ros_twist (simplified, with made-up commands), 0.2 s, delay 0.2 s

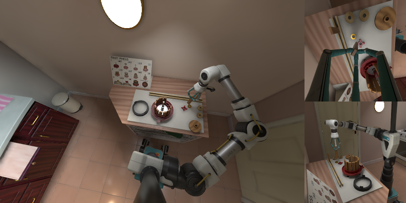R 588 -199 193, 1 -1 -100, -80 60 -1, 6, tips 0 -13 198, 5 6 196, -5 6 196. Base. Camera 104 8 945, 43 13 -90, 28 -96 -1

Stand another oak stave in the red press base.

twist: {linear: {x: -0.109, y: 0.206, z: 0.009}, angular: {x: -0.02, y: -0.01, z: -0.64}}
gripper: {position: 0.000}
thumb: {thumb_x: 0.000, thumb_y: 0.000, thumb_z: 0.000}
index: {index_x: 0.000, index_y: 0.000, index_z: 0.000}
middle: {middle_x: 0.000, middle_y: 0.000, middle_z: 0.000}
cmd_vel: {linear: {x: 0.000, y: 0.000}, angular: {z: 0.00}}
